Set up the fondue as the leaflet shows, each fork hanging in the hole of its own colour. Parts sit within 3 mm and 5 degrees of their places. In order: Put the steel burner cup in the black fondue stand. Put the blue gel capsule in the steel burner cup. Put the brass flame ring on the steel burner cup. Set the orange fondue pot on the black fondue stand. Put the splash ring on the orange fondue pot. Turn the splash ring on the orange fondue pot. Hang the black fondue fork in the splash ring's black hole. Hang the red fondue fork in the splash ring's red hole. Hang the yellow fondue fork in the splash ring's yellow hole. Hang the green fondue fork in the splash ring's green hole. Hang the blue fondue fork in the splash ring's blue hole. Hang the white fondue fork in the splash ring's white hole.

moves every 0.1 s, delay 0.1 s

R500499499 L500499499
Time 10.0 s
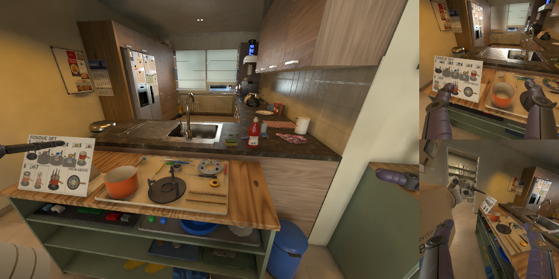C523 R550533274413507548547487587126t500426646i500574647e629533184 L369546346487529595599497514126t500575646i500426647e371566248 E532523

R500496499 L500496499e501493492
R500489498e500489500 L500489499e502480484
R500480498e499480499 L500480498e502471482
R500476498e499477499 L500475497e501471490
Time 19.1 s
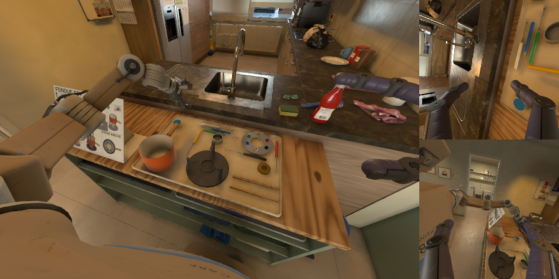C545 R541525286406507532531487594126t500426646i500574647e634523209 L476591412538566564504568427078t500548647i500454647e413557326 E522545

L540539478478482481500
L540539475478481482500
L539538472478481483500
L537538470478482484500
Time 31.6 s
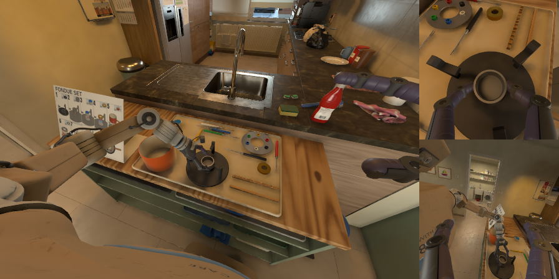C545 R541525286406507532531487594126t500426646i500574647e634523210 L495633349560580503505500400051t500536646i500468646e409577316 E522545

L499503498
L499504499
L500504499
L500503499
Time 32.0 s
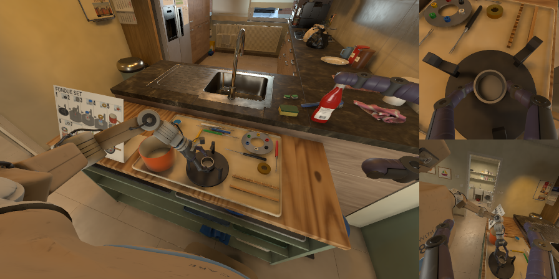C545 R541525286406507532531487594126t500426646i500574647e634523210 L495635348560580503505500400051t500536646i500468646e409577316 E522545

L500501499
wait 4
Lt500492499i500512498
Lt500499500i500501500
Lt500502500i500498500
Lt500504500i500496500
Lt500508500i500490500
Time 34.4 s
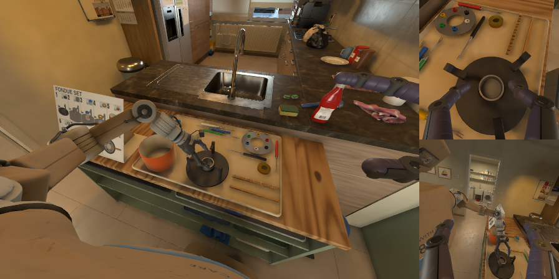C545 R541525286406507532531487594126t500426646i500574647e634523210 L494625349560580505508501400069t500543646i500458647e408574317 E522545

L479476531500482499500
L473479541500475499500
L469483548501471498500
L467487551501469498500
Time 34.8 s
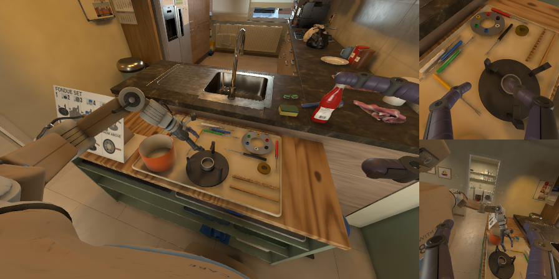C545 R541525286406507532531487594126t500426646i500574647e634523210 L485615364557579522536500407067t500542646i500459647e404570318 E522545

L466493551502469499500
L466495553502468499500
L467500553502468499500
L468504552503468499500e519514502
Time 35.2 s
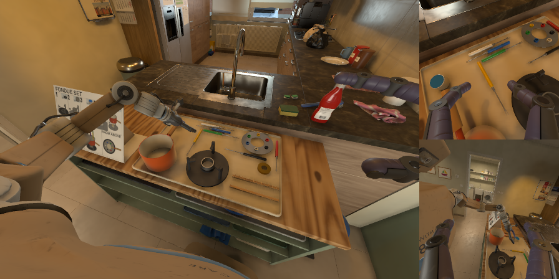C545 R541525286406507533531487594126t500426646i500574647e634523210 L471613387544577546573500432067t500542646i500458647e402568318 E522545

L469509551503469499500e527522501
L470514547502470500500e532522501
L472517545502472500500e533518502
L476518538502476501500e531512503
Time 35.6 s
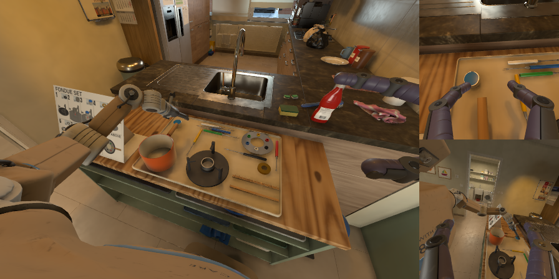C545 R541525286406507533531487594126t500426646i500574647e634523210 L458617410521575562595499469067t500542646i500458647e411574319 E522545

L482519527502482501500e526507503
L488519518502487501500
L493516509502493501500
L497511502502497501500
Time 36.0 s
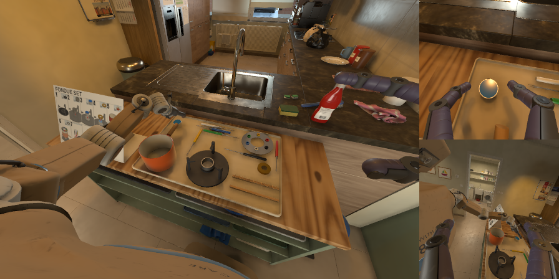C545 R541525286406507533531487594126t500426646i500574647e634523209 L450625421506575566600499492067t500542646i500458647e421577320 E522545

L499505499
hold
hold
hold
hold
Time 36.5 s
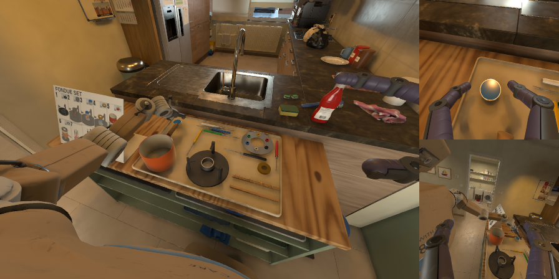C545 R541525286406507532531487594126t500426646i500574647e634523210 L450628421504574567600500494067t500542646i500458647e423577320 E522545

hold
hold
L501499498
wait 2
L500498498
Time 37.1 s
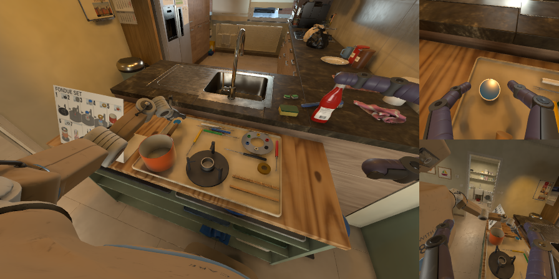C545 R541525286406507532531487594126t500426646i500574647e634523210 L450628421504574567600500494067t500542646i500458647e423578320 E522545

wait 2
L500503498
L500508498499500500500
L500514498
L500516498
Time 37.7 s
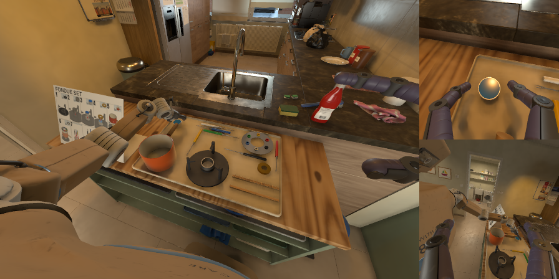C545 R541525286406507532531487594126t500426646i500574647e634523210 L450630421504574567600500494067t500542646i500458647e423578320 E522545

L500514498
L499508498
L500502498
L500500498
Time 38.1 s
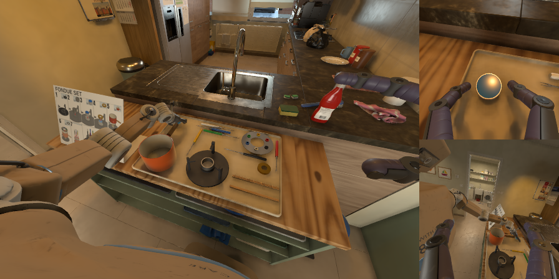C545 R541525286406507532531487594126t500426646i500574647e634523210 L450636421504575567600500494067t500542646i500458647e425579319 E522545

hold
Lt500495500i500505500
hold
Lt500495500i500505500
Lt500495500i500505500
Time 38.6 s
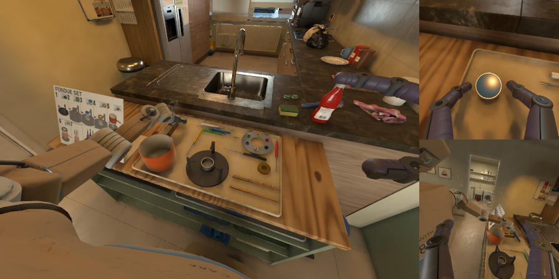C545 R541525286406507532531487594126t500426646i500574647e634523210 L450636421504574567600500494061t500539646i500461647e426579319 E522545

Lt500495500i500505500
Lt500495500i500505500
Lt500495500i500505500
Lt500495500i500505500
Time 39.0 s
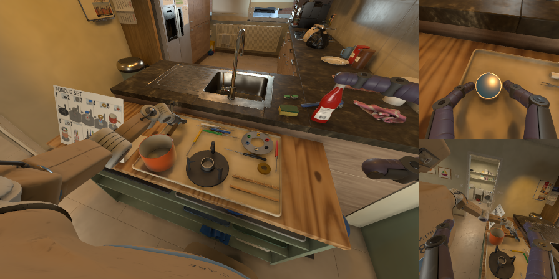C545 R541525286406507532531487594126t500426646i500574647e634523210 L450636421504574567600500494050t500533646i500466647e426579319 E522545

Lt500495500i500505500
Lt500498499i500504499
Lt500495499i500509498
Lt500492498i500514497
Lt500491498
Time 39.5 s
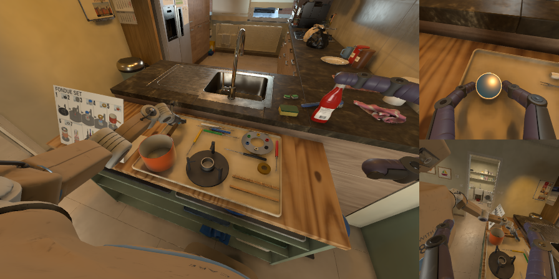C545 R541525286406507532531487594126t500426646i500574647e634523210 L450636421504574567600500494045t500531646i500469647e426579319 E522545

Lt500490498i500514497
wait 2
L500497498
L500495498
L499491498
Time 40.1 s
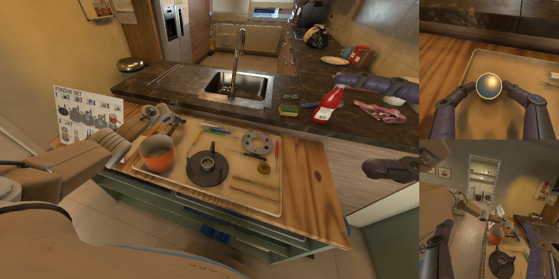C545 R541525286406507532531487594126t500426646i500574647e634523210 L450636421504574567600500494044t500530646i500470647e426579319 E522545

L499488498500501500500
L501483496500503500500
L505479494500505500500
L512475488500509500500
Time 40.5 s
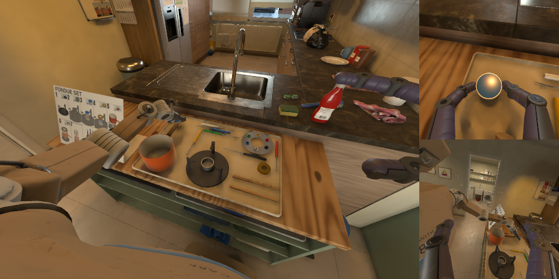C545 R541525286406507532531487594126t500426646i500574647e634523209 L451631420506575566600500491044t500530646i500470647e424579319 E522545

L518472482500514500500e489498499
L522471475500519500500
L527470469500523500500
L529472465499525500500
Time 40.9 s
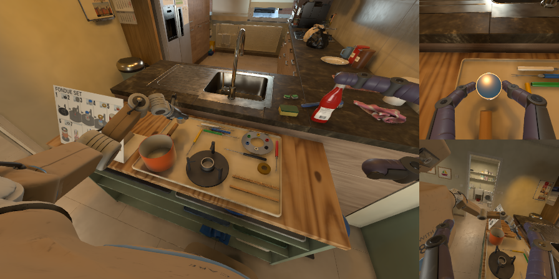C545 R541525286406507532531487594126t500426646i500574647e634523210 L459620412520574564595501469044t500530646i500470647e418579318 E522545

L530475462499526499500
L530478461499526499500
L530481459499528499500e497492505
L528484458499528499500e492487506
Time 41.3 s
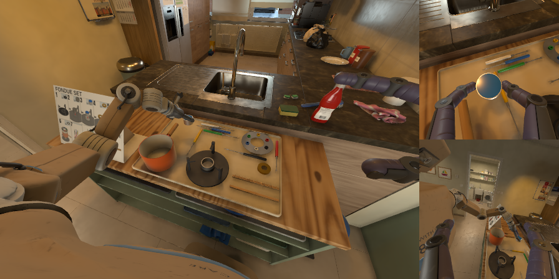C545 R541525286406507532531487594126t500426646i500574647e634523210 L472610397541574553578501438044t500530646i500470647e417579317 E522545

L526488457499528500500e488484506
L525492457499528500500e487482506
L523497458499528499500e488483505
L520501459499528499500e492485505
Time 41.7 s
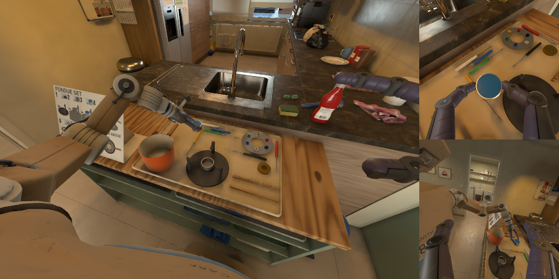C545 R541524286406507532531487594126t500426646i500574647e634523210 L484607379558574533548501412044t500530646i500470647e412574319 E522545

L518505459499528499500e495488504
L516509460499524499500e494490503
L514514460499519499500e494496499
L511520461499513500500
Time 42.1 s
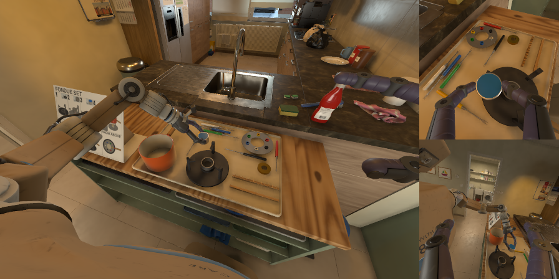C545 R541524286406507532531487594126t500426646i500574647e634523210 L491610362566574510514501401044t500530646i500470647e408569320 E522545

L509524464500507500500
L507525471
L504522480
L501516489
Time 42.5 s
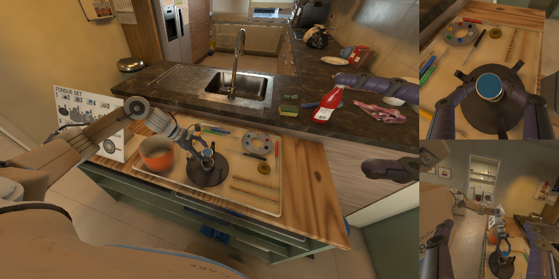C545 R541525286406507532531487594126t500426646i500574647e634523210 L495621349567575504505501400044t500530646i500470647e405574316 E522545

L500510495
L500504498
hold
hold
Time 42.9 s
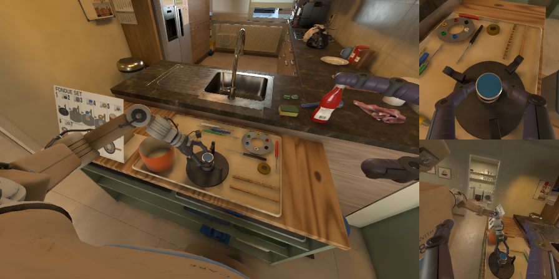C545 R541525286406507532531487594126t500426646i500574647e634523210 L495625347567574504505501400044t500530646i500470647e405577314 E522545

hold
hold
hold
L499498500
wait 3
L499500500
L498501500
L498502500499500500500
L499503501
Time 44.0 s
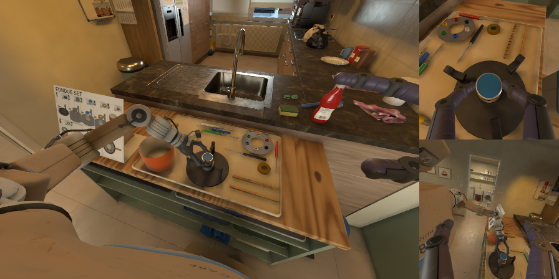C545 R541525286406507532531487594126t500426646i500574647e634523210 L495625348567574504505501400044t500530646i500470647e405577314 E522545

L499504501
L499505500
L499505499
L499505499
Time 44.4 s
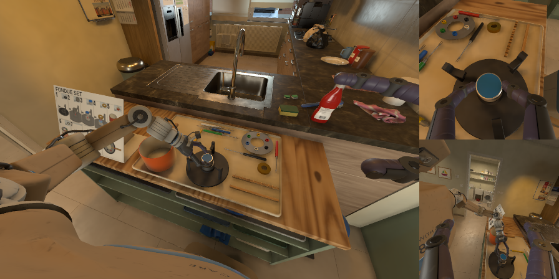C545 R541525286406507532531487594126t500426646i500574647e634523210 L494627348567574503505500400044t500530646i500470647e405578314 E522545

L499504499
L500504499
L500504499
L500505499
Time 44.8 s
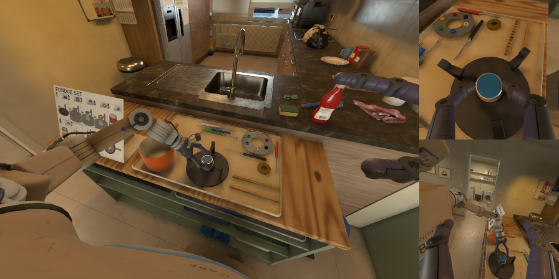C545 R541525286406507532531487594126t500426646i500574647e634523210 L494630348567575503505500400044t500530646i500470647e405579313 E522545

L499505499
L499504499
L499502499
hold
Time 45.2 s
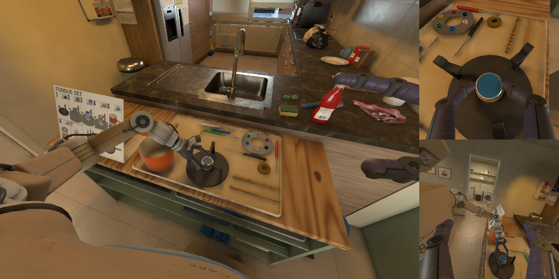C545 R541525286406507532531487594126t500426646i500574647e634523210 L494632348567574503505500400044t500530646i500470647e405580313 E522545

L499498499
hold
L500499499
hold
